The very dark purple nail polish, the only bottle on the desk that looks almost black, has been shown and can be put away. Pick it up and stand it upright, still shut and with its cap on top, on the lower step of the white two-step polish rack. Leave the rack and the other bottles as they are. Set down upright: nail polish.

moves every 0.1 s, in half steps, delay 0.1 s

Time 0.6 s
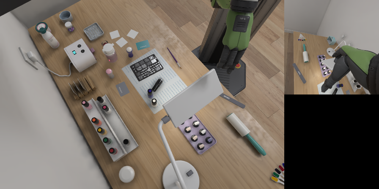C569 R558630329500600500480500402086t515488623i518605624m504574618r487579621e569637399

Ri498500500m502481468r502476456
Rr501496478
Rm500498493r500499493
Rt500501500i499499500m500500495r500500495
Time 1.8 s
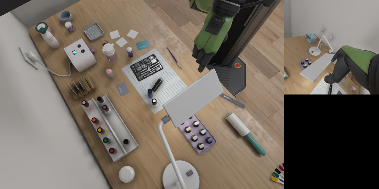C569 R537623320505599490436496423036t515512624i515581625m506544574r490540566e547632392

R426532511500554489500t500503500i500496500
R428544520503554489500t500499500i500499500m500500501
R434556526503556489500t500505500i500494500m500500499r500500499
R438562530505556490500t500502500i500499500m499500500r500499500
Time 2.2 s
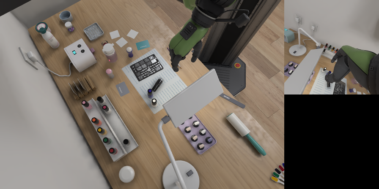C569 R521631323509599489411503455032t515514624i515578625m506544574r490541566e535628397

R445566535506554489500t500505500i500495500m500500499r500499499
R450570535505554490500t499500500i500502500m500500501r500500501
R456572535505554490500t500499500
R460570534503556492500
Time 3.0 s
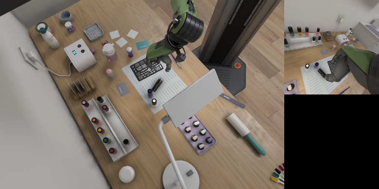C569 R503660336512598484408517535029t515516624i515577625m506544575r490541567e530627407

R487534509499536499500
R491522505499526499500
R497512503497514500500
hold
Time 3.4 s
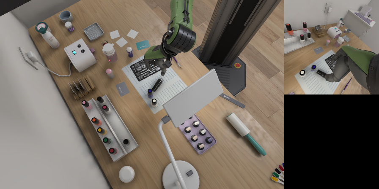C569 R501667337509598480419518556029t515516624i515577625m506544575r490541567e531627405

R501500501500500500500
hold
hold
R500504500
R500514500e499514499
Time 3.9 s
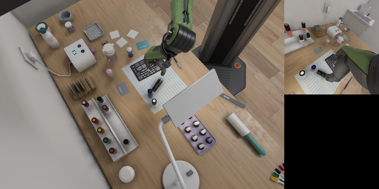C569 R501668338508598480419519556029t515516624i515577625m506544575r490541567e531627405

R500530500e499532499
R500542500e499542499
R499552499e503544500
R501552499e503544500
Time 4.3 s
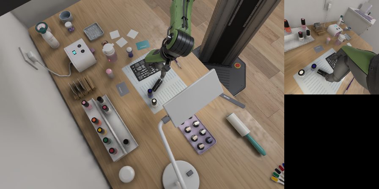C569 R500675338508598480419519556029t515516624i515577625m506544575r490541567e531633405

R503548500e501544499
R500544500e500544500
R500542500e499544499
R500544500e500544500
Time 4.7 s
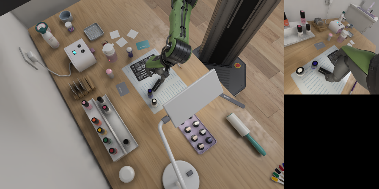C569 R500686338509598480419519556029t515516624i515577625m506544575r490541567e531643405

R501542499e500544500
R500544500e500544500
R501542499e499544499
R500532500e497542497
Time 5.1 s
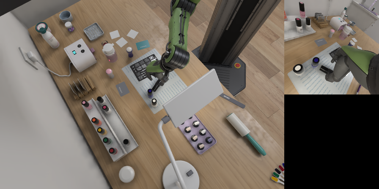C569 R500695338509598480419519556029t515516624i515577625m506544575r490541567e531652405

R500518500e497528497
R500506500
hold
hold
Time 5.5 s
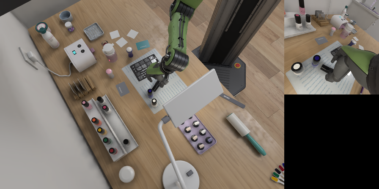C569 R500698337508598480419518556029t515516624i515577625m506544575r490541567e531658405

hold
hold
R496510498501500499500t500505500i500495500
R493518495503498497500
R493524490t500505500i500495500
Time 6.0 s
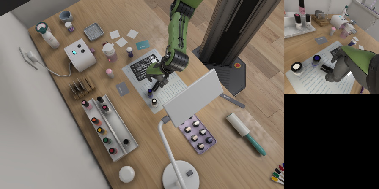C569 R500699338509598480419518556028t515517624i515576625m506544575r490541567e531658405

R496528487502500496500t500504500i500495500
R496524487t500504500i500495500
R498516491499500499500t500504500i500495500
R499510496t500504500i500495500
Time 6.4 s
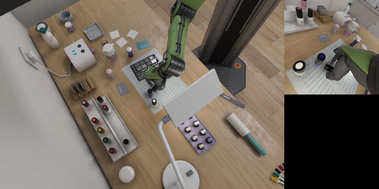C569 R499705335512598482420520556019t515523624i515570625m506544575r490541567e532658402

Rt500504500i500495500
Rt500505500i500495500
R501500499t500505500i500495500
Rt499505500i500495500
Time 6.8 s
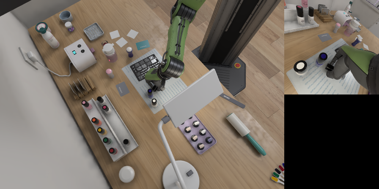C569 R499706335512597481420521556012t515527625i515564626m506544575r490541567e532659402

Rt500501499i500498499m500500499r500500499
Rm500500498r500500498
hold
R500498500
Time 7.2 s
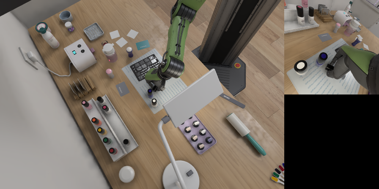C569 R499706334512597481420521556011t515527624i515563625m506544574r490541566e532659402

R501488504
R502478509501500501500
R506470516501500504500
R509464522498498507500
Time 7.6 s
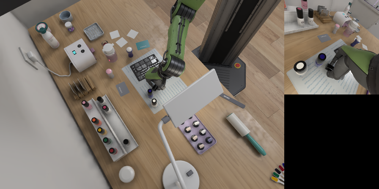C569 R499704335511598481419520556011t515527624i515563625m506544573r490541565e532658402

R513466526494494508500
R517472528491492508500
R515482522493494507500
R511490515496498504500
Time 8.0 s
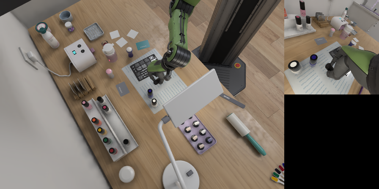C569 R502697340506597478416517552011t515527624i515563625m506544573r490541565e530658410

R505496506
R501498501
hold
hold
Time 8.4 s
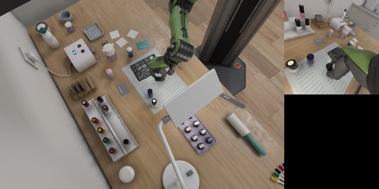C569 R503695342505597476416517551011t515527624i515563625m506544573r490541565e530658414

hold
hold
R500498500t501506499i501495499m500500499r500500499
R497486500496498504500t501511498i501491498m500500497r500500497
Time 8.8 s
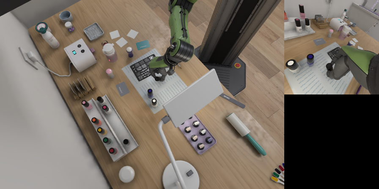C569 R503695342505597476416517551011t515527624i515563625m506544573r490541565e530658414

R487470498493494510500t501515496i502487496
R462456494491490517500i502487496m500500497r500500497
R437450487492488521500t501514496i502486495m500500497r500500497
R422454474493486522500m500500497
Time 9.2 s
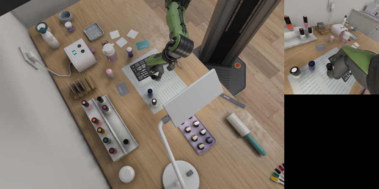C569 R497688341498596471412512546008t515530624i515562625m507544570r490541561e526656416

R414460460492486521500m500500497r500501497
R416468447489486518500m500500497r500501497
R422474436485484514500
R432482424483482511500m500500497r500501498
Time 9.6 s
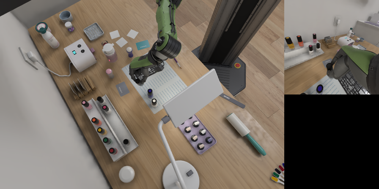C569 R479680331488592464407502536009t515529624i515562625m507544566r490542558e517649414

R443488414480482508500
R450496407477482505500
R457502403474480505500
R463512404474478505500
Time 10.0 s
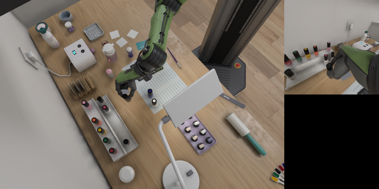C569 R467678312490585449403502523009t515529624i515562625m507544563r490542556e515647404

R466522407474478505500
R469532419476480503500
R474536437481484503500
R482532457487490504500
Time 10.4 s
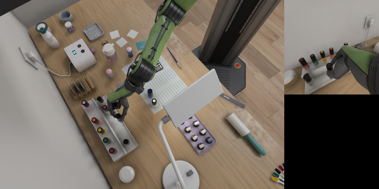C569 R460683293496575434400501507009t515529624i515562625m507544563r490542556e518647392

R487526474493494501500
R492518488496496501500
R496510496
R499504499
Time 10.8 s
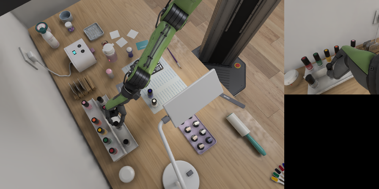C569 R457688288498572431400500502009t515529624i515562625m507544563r490542556e520646385

hold
hold
hold
R500510500
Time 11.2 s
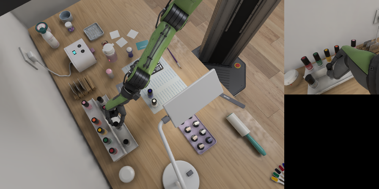C569 R457688288498572430400500502009t515529624i515562625m507544563r490542556e520646384

R499520501500498500500
R499520501
R500516500501498501500
R500510500
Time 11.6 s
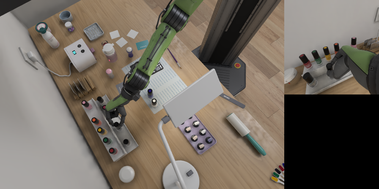C569 R457692288499572430400500501009t515529624i515562625m507544563r490542556e521646383

R500506500
hold
R500500500500500500500
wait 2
R500500500t501507498i501493498
R500502500t501500500i500499500
Rt500498500i500501500
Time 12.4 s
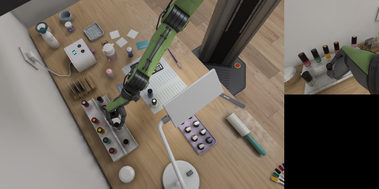C569 R457693288499572431400500501009t515529624i515562625m507544563r490542556e521646382

R501500501t500498500i500503500
R504490507t500497500i500504500
R505476517500502500500t500496500i500506500m500500502r500499502
R507464526500502503500t500497500m500500506r500499505
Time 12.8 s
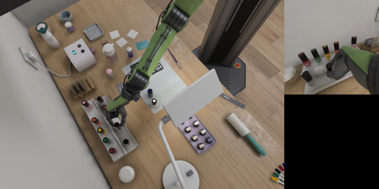C569 R457693288499572431400500501013t515526624i515565625m507544563r490542556e521646383

R511458533498502504500m500499507r500499505
R517452542498504504500m500499507r500499506
R522450550498504504500i500501500m499500505r500499505
R533454554m499500502r500499504
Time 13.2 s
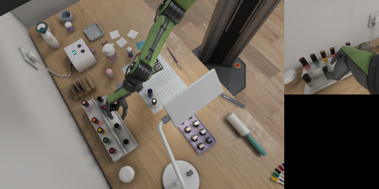C569 R459684295496572430400497503018t515524624i515570625m507543570r490541562e518648395

R543460553499500501500m500500502
R545470543r500500501
R540480531
R523490517m500501501
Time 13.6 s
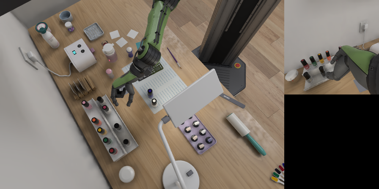C569 R467675306494571430400496504018t515523624i515571625m506543573r490540565e513646411

hold
hold
hold
hold
